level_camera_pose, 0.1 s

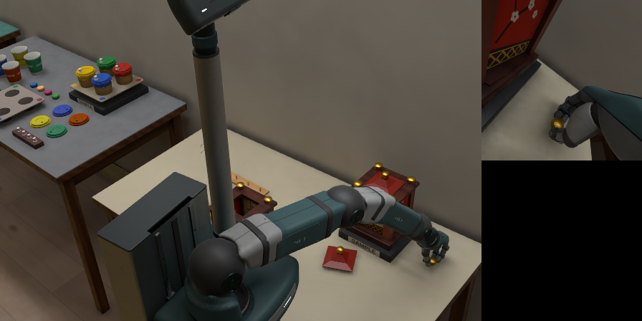R 482 1343 1296, 0 100 0, 82 0 58, 19, tips 15 30 124, 23 64 126, 7 64 125. Base. Camera 1361, -4 59 81, 100 7 0
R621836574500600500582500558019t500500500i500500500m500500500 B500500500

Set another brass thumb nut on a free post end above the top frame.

R620831574500600500582500558004t501505499i500498499m500497499
